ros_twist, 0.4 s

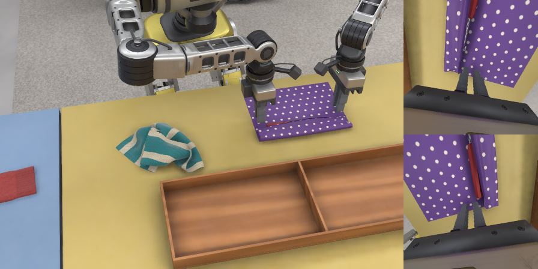R 387 34 27, 14 3 -99, 98 -16 13, 13. L 422 245 26, 13 -7 -99, -98 16 -14, 13. Base. Camera 1155 -414 973, -61 23 -76, 35 94 0

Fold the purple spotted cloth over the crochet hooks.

right_twist: {linear: {x: -0.140, y: 0.024, z: 0.014}, angular: {x: 0.05, y: 0.26, z: 0.00}}
right_gripper: {position: 0.036}
left_twist: {linear: {x: -0.138, y: 0.021, z: 0.015}, angular: {x: 0.04, y: 0.26, z: 0.00}}
left_gripper: {position: 0.036}
cmd_vel: {linear: {x: 0.000, y: 0.000}, angular: {z: 0.000}}
